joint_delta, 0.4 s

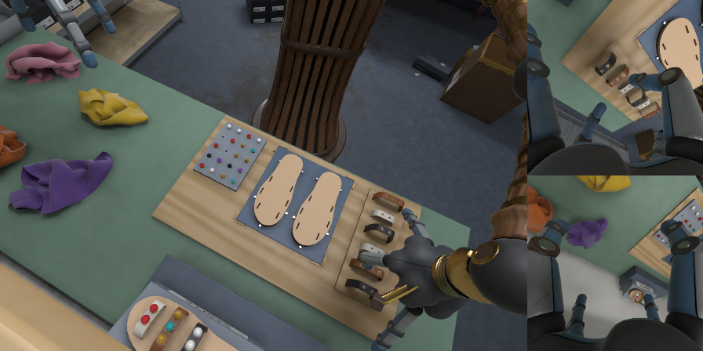R joints 93 92 -68 109 95 -94 -44, 557 -609 389, 28 1 -96, 47 87 14, 195, tips 0 -110 179, 109 0 179, 0 109 179, -109 0 179. L joints 15 84 -80 50 80 -97 108, 875 128 174, -6 2 -100, -27 -96 0, 65, tips 0 46 177, 144 0 159, 0 -38 176, -144 0 159. Torso joints 306. Camera 945 -174 743, -42 0 -91, -13 99 6

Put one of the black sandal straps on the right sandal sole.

Rt500500500m500500500 L436495498367487529400509t500500502i502500498m500491503r497500498
